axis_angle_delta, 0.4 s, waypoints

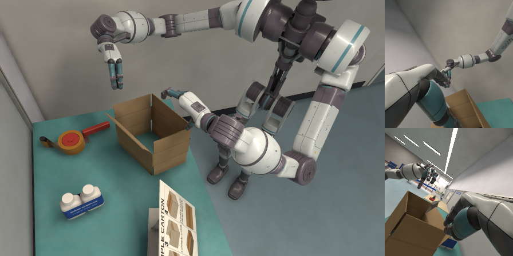R 593 -459 322, 36 46 -82, 48 66 58, 0, tips 21 50 153, 30 65 155, 6 64 154. L 566 -170 363, -7 -57 -82, 10 81 -57, 119, tips 21 14 152, 30 -130 154, 6 -130 155. Base. Camera 1120 206 1137, -54 -29 -79, -60 79 11

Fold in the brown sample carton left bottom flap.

right position: 0.3 0.8 -5.3; rotation: 0.59 -0.36 0.73 0.7; thumb: 0.1 0.2 -0.1; index: 0.0 -0.2 0.0; middle: 0.0 0.0 0.0
left position: 0.0 -0.1 -5.4; rotation: 0.00 0.00 1.00 0.5; thumb: 0.0 0.0 0.0; index: 0.0 0.0 0.1; middle: 0.0 0.0 0.0
base: 0.0 0.0 0.0
